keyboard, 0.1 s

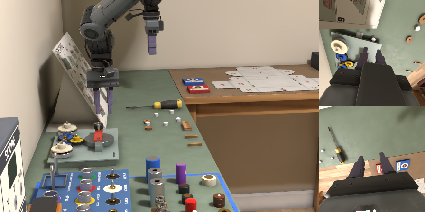R -35 343 2025, 0 100 0, -9 0 100, 46. L -176 437 1527, 0 100 0, 99 0 16, 27. Base. Camera 526, 0 27 96, 100 2 0

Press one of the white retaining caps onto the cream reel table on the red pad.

L> d1 f9 w6 e1
